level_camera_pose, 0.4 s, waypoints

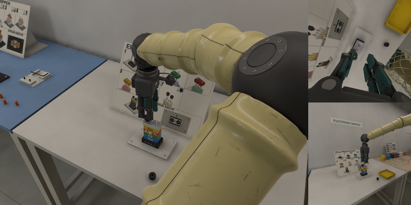R -17 562 632, 0 100 -1, -32 -1 -95, 35. Base. Camera 744, 0 64 77, 100 -1 0
R496640408500600499468499405035 B500500500

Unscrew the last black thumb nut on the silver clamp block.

R495644413500600500451500413035 B501500500
